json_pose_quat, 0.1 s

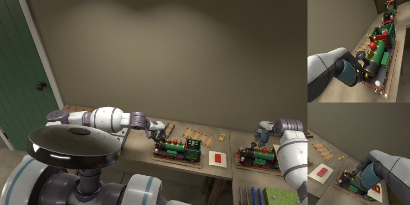R 601 -683 257, 0 -1 -100, 100 0 0, 16, tips 21 40 153, 34 76 155, 9 76 155. L 636 -139 102, 4 -3 -100, -76 65 -5, 5, tips 21 -44 153, 34 -70 155, 9 -70 155. Base. Camera -211 -284 1115, 75 15 -64, 21 -98 1
{"right": {"position": [0.601, -0.683, 0.257], "rotation": [0.001, 0.708, 0.706, -0.002], "gripper": 0.016, "thumb": [0.021, 0.040, 0.153], "index": [0.034, 0.076, 0.155], "middle": [0.009, 0.076, 0.155]}, "left": {"position": [0.636, -0.139, 0.102], "rotation": [0.012, -0.419, 0.907, -0.024], "gripper": 0.005, "thumb": [0.021, -0.044, 0.153], "index": [0.034, -0.070, 0.155], "middle": [0.009, -0.070, 0.155]}, "base": [0.000, 0.000, 0.000]}

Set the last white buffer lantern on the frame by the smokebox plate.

{"right": {"thumb": [0.021, 0.039, 0.153]}, "left": {"position": [0.635, -0.140, 0.101], "rotation": [0.015, -0.419, 0.907, -0.037], "gripper": 0.000, "thumb": [0.023, -0.051, 0.151], "index": [0.033, -0.065, 0.153], "middle": [0.009, -0.069, 0.154]}}
